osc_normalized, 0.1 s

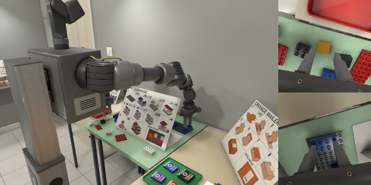R 665 -263 49, 0 0 -100, -100 3 0, 38. L 411 261 49, 0 0 -100, 100 3 0, 41. Base. Camera -299 -843 652, 65 69 -33, 72 -70 -4

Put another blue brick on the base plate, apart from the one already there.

[-0.005, 0.000, -0.031, 0.000, 0.000, 0.000, 0.32, 0.000, 0.000, 0.000, 0.000, 0.000, 0.000, 0.25, 0.000, 0.000, 0.000]
